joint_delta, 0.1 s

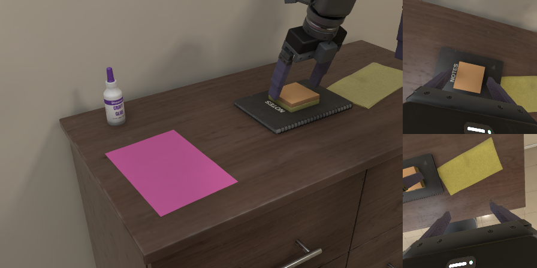R joints -7 19 -14 88 -16 72 -1, 525 -304 136, 0 0 -100, 0 -100 0, 110. L joints -56 72 -53 60 27 55 18, 658 -101 50, 34 0 -94, 0 -100 0, 99. Torso joints 507. Camera 20 484 451, 75 -42 -52, -50 -87 -2

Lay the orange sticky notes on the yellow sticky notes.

L483469491502486531505511
